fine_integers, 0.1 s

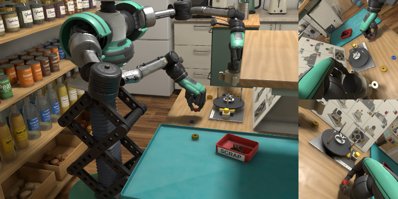R 453 -104 35, 1 -1 -100, 100 1 1, 3, tips 15 33 124, 16 58 125, 7 44 67, -10 40 59, -21 40 53. L 567 146 150, 0 0 -100, -27 96 0, 27, tips 16 -18 124, 16 -74 125, 6 -45 63, -10 -43 56, -22 -42 51. Base. Camera 685 -1207 558, -33 86 -39, 94 34 -5
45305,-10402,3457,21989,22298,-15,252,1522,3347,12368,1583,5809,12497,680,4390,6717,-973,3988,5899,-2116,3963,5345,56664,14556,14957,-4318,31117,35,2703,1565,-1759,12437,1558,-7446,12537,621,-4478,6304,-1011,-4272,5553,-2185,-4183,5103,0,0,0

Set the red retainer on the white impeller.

47353,-8822,7742,22199,22084,-10,0,1592,4231,12138,1673,4961,12217,677,4386,6508,-980,4043,5778,-2097,4020,5160,56647,14574,15003,-4319,31116,37,1240,1751,-4311,11832,1779,-4992,11883,623,-4484,6303,-1024,-4300,5518,-2129,-4137,5138,-12,-2,-1
